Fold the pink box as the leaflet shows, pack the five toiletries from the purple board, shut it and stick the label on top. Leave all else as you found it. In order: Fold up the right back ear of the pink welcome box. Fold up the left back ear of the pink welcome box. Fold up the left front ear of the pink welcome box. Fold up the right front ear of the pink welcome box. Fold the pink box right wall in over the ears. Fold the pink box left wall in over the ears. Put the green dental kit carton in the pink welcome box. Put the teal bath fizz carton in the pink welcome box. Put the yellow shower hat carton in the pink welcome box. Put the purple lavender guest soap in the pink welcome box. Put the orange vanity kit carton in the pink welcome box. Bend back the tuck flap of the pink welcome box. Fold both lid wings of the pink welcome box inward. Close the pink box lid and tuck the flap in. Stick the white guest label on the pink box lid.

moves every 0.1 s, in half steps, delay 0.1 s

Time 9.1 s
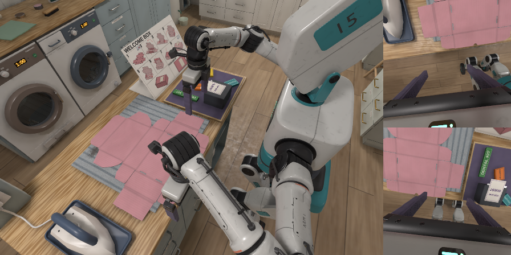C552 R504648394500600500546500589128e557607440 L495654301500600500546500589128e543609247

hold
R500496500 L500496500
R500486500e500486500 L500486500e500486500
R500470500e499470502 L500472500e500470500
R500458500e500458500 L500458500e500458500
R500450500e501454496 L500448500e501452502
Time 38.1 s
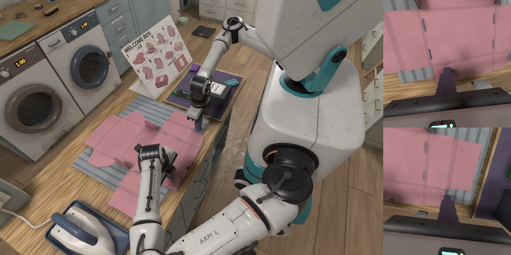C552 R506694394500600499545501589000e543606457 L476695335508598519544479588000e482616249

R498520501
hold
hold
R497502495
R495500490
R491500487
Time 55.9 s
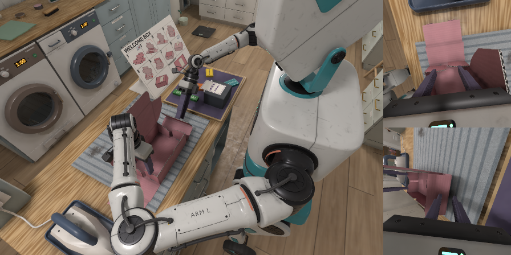C552 R483684404470575441533566567034e571619472 L450680338500600500410500544070e474609267

R488518478474500511500
R484510468481500509500
R479490458
R475476451
R475470451
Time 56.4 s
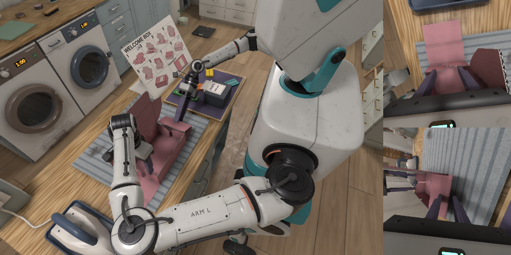C552 R480685398465564432528577558034e572625471 L450680338499600500410500544069e474609267

R476476453
R478486456
R482496463
R487504473
R493524488
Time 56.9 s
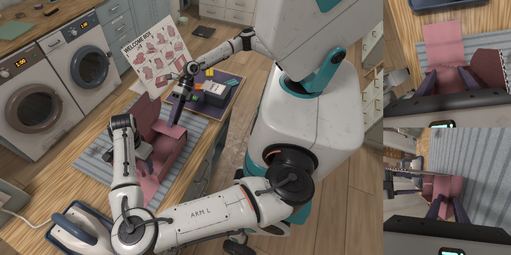C552 R475679386466565432529576558035e562623467 L450680338499600500410500544069e474609267

R497544497e494518492
R499556502e496520493
R501554502503500497500e494516492
R502544501515500490500e474488490
R502540501531498480500e452460486
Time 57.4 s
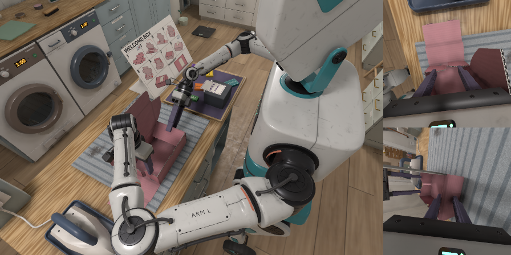C552 R474684385465563431527578557037e562626466 L450680338499600500410499544069e474609267

R502530499540498478500
R502520499540500478500
R500508500539500480500
R498500501539500482500
R498504501537500482500
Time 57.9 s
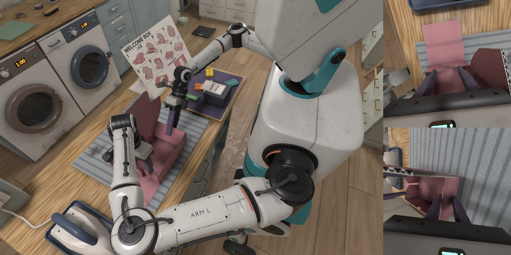C552 R474687384478587456538549578034e544610458 L450680338500600500410500545068e474609267

R498510501537500482500
R498516501537500482500
R498520501534500483500
R498520499534500483500
R500518500532500484472
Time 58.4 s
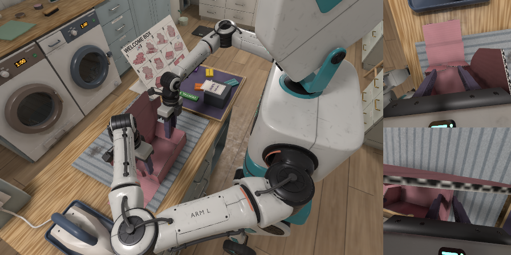C552 R474690384494599487544514589034e529603441 L450680338500600500410500545068e474609267

R501510504522500490500
R503502511
R504500516
R502498513
R502496507
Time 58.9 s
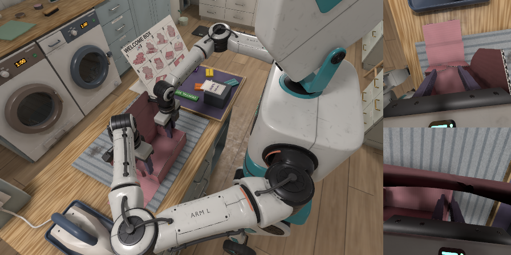C552 R475691386500600500544500590012e526602436 L450680338499600500410500544068e474609266

R500496506
R501496504
R499498504
R499514504
R499530504498500499504
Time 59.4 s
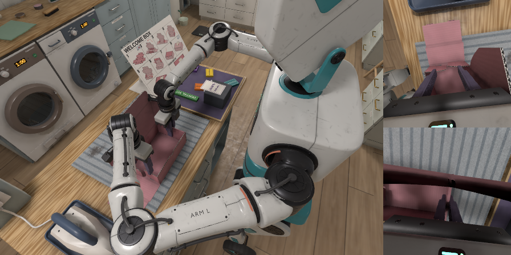C552 R475691386500600500544500590009e526603437 L450680338500600500410500544068e474609267

R499540502
R499554502
R499554502
R502538501503500497490
R502530499501500498504
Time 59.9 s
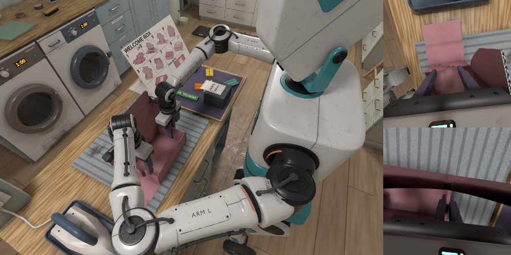C552 R474695387500600501544499590009e526605436 L450680338499600500410499544068e474609267

R502526499
hold
R502524499499500498504
hold
R502524499
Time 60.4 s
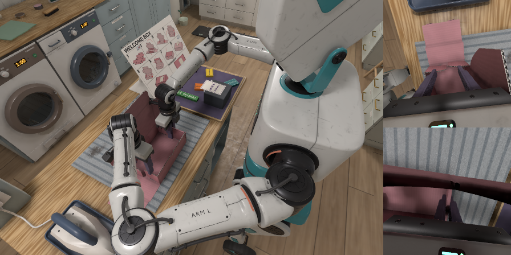C552 R474696387499600501544500590009e526605436 L450680338499600500410499544068e474609267

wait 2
R502512499499500498514
R502502499499500498508
R502500499
R501498498
R499486498e499486498
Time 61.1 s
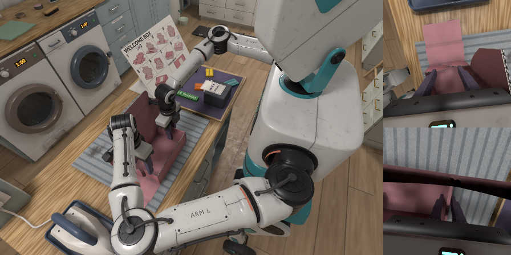C552 R475696387500600500544500590023e526605436 L450680338500600500410500544068e474609266

R499476498500500500483
R498478499
hold
R496490499
R498490499
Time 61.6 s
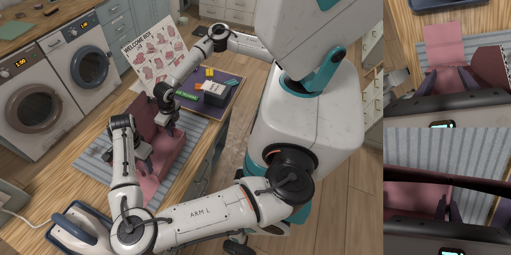C552 R475692387501600503544497590009e525602435 L450680338500600500410500544068e474609267

R498490499
R497492497
R497492497
R497496497
R497510497
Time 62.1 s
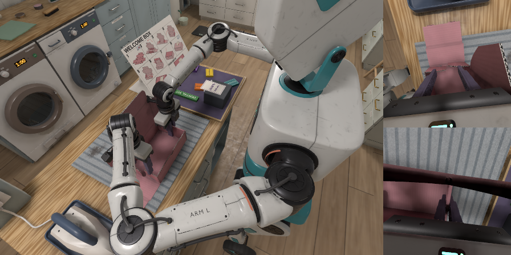C552 R475691387502600504545495589009e525601434 L450680338500600500410500545068e473609267

R497528497
R495536496
R497538495
R499530496
hold
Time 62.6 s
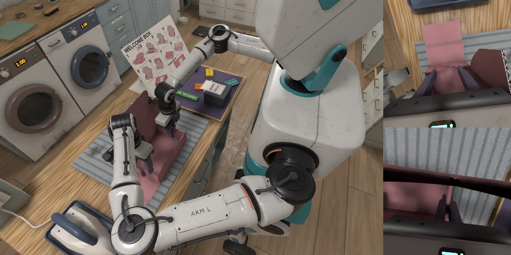C552 R475695387500600500544500590008e526604436 L450680338499600500410499544068e474609267

hold
R500516500500500500514
R500502500500500500526
R494488492
R492474485
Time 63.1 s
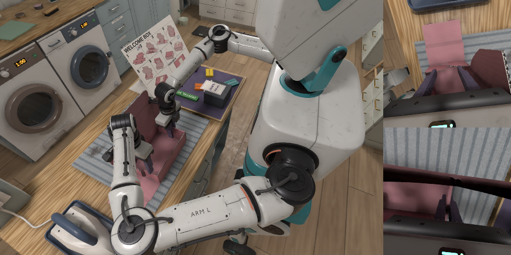C552 R475695387500600500544500590018e526604436 L450680338500600500410499544067e474609267

R495460488
R499456498
R499472502
R500492500
hold
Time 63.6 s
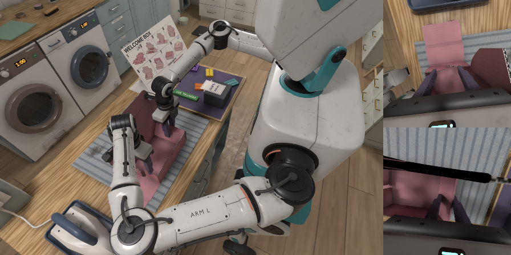C552 R474686385500600500544500590035e526599435 L450680338499600500410499544068e474609266

R498500499500500500497
R498504501500500500496
R498520508500500500509
R498536514500500500515
R497542518500500500503
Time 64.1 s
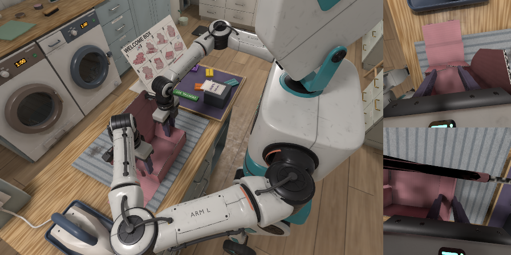C552 R474688386499600500544500590031e526601436 L450680338499600500410499544068e474609267

R497538518
R497522510
hold
R498502501
R498502501501500498475
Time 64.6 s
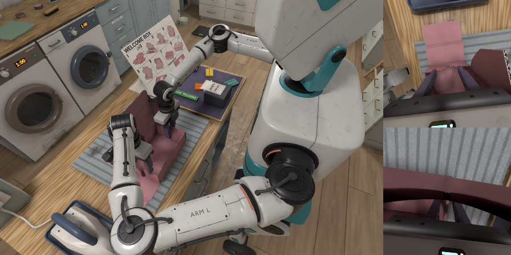C552 R473694388499600500544500590034e526604437 L450680338499600500410499544068e474609266

hold
hold
hold
hold
R501500504500500500497
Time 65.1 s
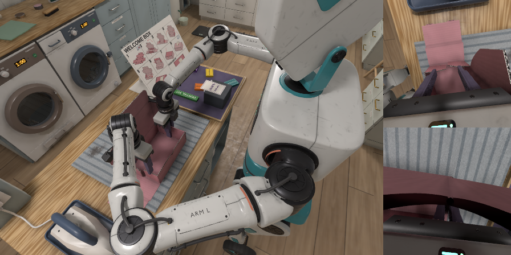C552 R473694388500600500544500590010e526604436 L450680338499600500410499544068e474609266

L504510495500500500460
L514478496503506503460
L528446498509510505460
L554440522512514508500
L575460543512516508460
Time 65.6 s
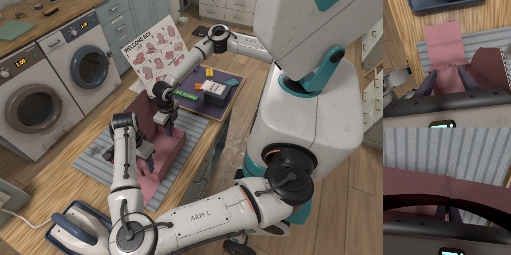C552 R473694389500600500544500590009e526604437 L453674338497600504412495548067e475607263

L564480550516520509460
L545492545519522512474
L532498539521524513500e506504479
Re499492498 L524500538523526513500
R500500500 L522500538523526513500
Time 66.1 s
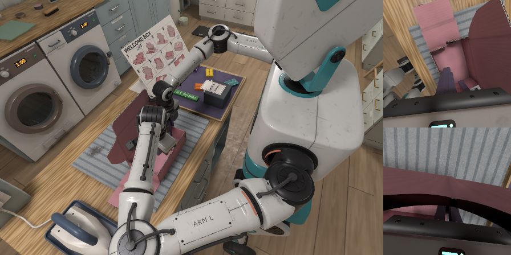C552 R473694389500600500544500590009e526604437 L467668350488597521424478561000e475607260

L522502538523526513500
L522502538523526515500
L522502540523526515500
L522502538523526515500
L522500538523528513500
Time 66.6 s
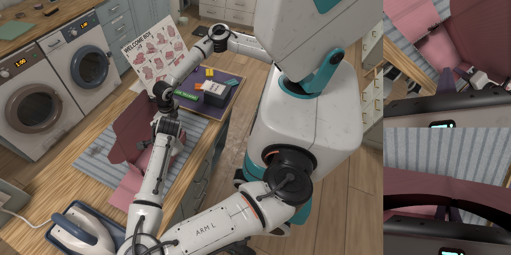C552 R473694389500600500544500590009e526603436 L474668361483587547448452571000e478612254

L522500538523528513500
L520502537525526516500e511514483
L522502538525526516500e510514486
L522500538523526515500
L522502538523526513500
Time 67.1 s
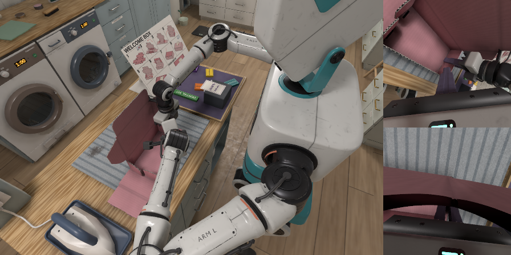C552 R473694389500600500544500590009e526603436 L480669372487572568475431568000e481617251

L520502539523524513500
L518510539519522512500
L518520537516520511500
L511528526510512507500
L504530516
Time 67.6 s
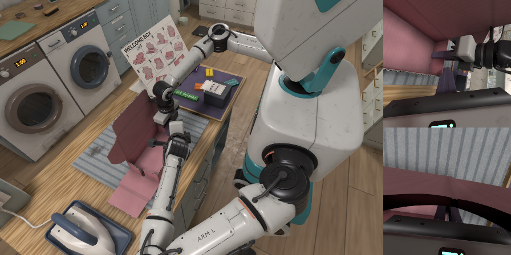C552 R473694389500600500544500590009e526603436 L485672382495558581496418558000e481624253

L500526508
L499520502
L500520500
L501524498
L499524498
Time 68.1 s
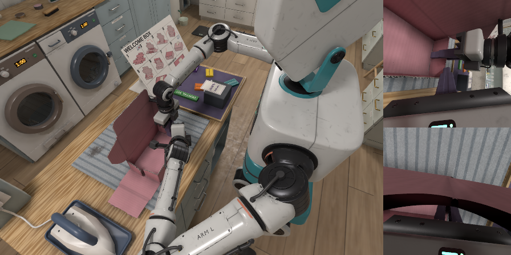C552 R473694389500600500544500590009e526603436 L485676383495556583498417556000e482627253

hold
hold
R501500498 L500530500
R500504500 L500534500
R500508500 L500540500
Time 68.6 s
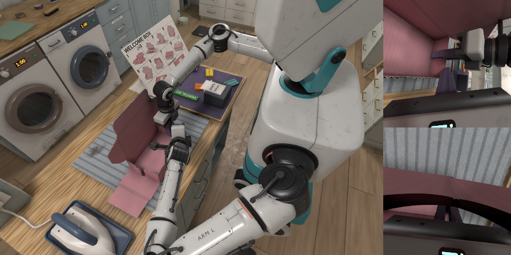C552 R473694389500600499544501590009e526603437 L485676384495554584498416554000e482628253

R500510500 L500542500
L500542500
R500510500502502499500
hold
hold
R500512500502500499495
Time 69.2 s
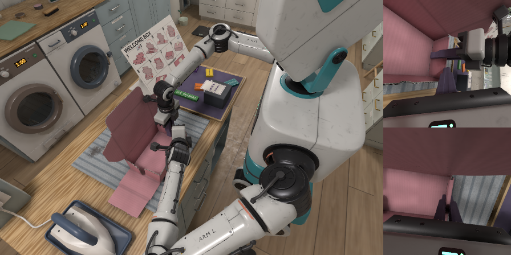C552 R473695389499600499544501590009e527604437 L485676384494553584499415553000e483629253

R500514500502500499495
R500516500502500499495
L501534498
L500504494e490482505
L498470487489496495500e488460499
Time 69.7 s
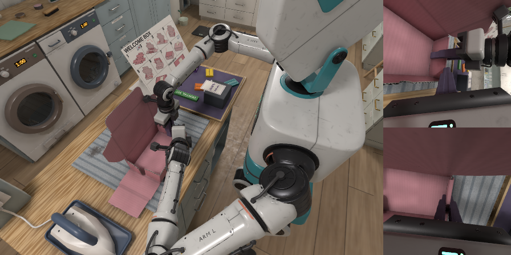C552 R473695389500600500544500590009e526604436 L485676383494555584498416555000e482628253

L491458474486490492500
L483462466484484491500
L480482463481478488500
L480494463477476485500
L479500465477476485500
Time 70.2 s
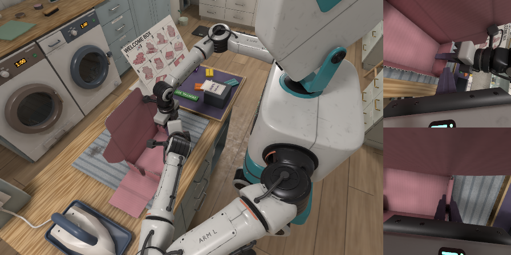C552 R473695389500600500544500590008e526603436 L482669375489566574483425564000e481620251

L477502466477476485500
L477502466477474485500
L477500464479474486500
L477500464479476486500
L477502464477476485500
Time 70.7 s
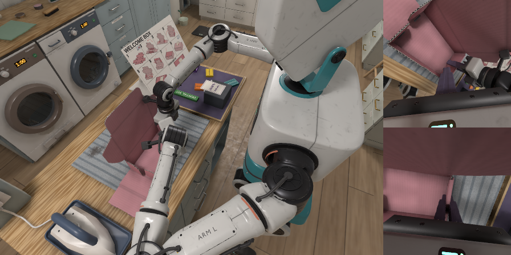C552 R473695389500600500544500590008e526603436 L476668365484581556457443571000e479615253

L479502467477474485500e487472521
L479500465477474487540e488472519
L477500464477476487540
L477502464477476485540
L477502466477474485540
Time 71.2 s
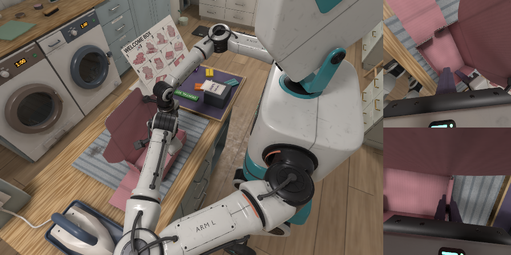C552 R473695389500600500544500590008e526604436 L470668355486594531433468566017e476608259

L477502466477474485540
L475502465479476486540
L471504464479476487527
L452510457479476487500
L433516451481478488500
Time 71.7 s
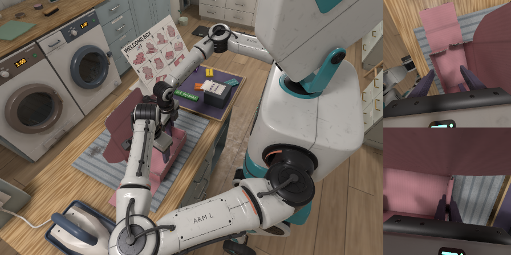C552 R473695389500600500544500590008e526604436 L462669344494599509415490553084e474606264

L431528457484484489500
L443538468490488493500
L463538485494494498500
L484534497498498501500
L495528503
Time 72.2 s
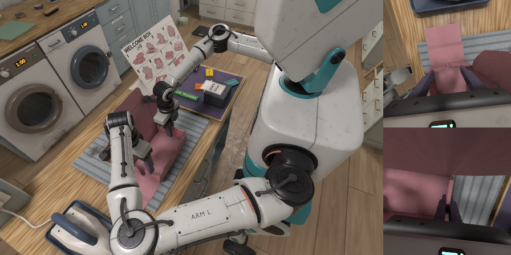C552 R473695389500600500544500590008e526604436 L450677337500600501411500545084e474609266

L496524501e499500504
L496518501
L496524501500500500485
hold
hold
hold
